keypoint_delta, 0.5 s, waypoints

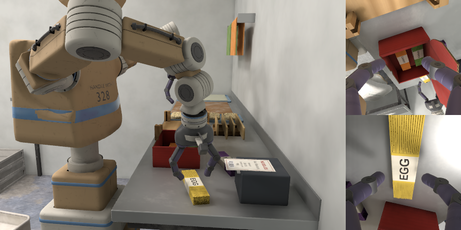R 54 297 687, 3 96 27, -99 7 -13, 52, tips 0 -34 146, 0 34 147. L 29 169 1115, 6 89 -46, 94 -21 -28, 51, tips 0 34 146, 0 -33 146. Base. Camera 343, 0 21 98, 100 0 0

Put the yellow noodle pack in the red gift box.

R501521500496500500505499500t500500500i500500499 L500500500504499499496501501t500500500i500500500 B500500500
